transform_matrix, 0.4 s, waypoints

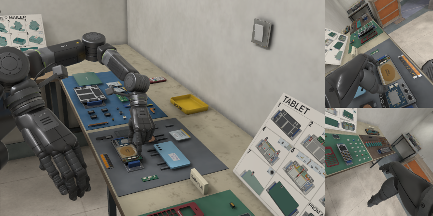R 431 -325 253, 0 0 -100, 88 -48 -1, 96, tips 15 -12 123, 21 106 124, 4 106 125, -13 107 122, -28 104 102. L 477 152 38, -15 -8 -99, -50 86 0, 47, tips 15 -5 125, 15 -90 125, 6 -44 67, -10 -40 60, -21 -39 54. Base. Camera 675 -837 647, -10 90 -42, 99 11 2
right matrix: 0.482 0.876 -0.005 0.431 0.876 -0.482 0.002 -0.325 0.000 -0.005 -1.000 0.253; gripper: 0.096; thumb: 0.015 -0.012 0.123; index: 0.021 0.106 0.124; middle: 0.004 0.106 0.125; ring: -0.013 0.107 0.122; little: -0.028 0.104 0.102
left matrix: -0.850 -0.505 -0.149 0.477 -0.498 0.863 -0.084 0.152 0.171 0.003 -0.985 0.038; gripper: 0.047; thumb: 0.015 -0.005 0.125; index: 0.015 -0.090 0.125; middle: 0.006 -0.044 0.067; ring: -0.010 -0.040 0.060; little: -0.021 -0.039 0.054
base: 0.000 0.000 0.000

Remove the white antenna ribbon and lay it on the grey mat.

right matrix: 0.473 0.881 -0.005 0.431 0.881 -0.473 0.000 -0.324 -0.003 -0.004 -1.000 0.253
left matrix: -0.849 -0.508 -0.144 0.477 -0.501 0.861 -0.083 0.152 0.166 0.001 -0.986 0.047; gripper: 0.032; thumb: 0.015 -0.023 0.124; index: 0.016 -0.071 0.125; middle: 0.006 -0.044 0.064; ring: -0.010 -0.041 0.057; little: -0.021 -0.040 0.052
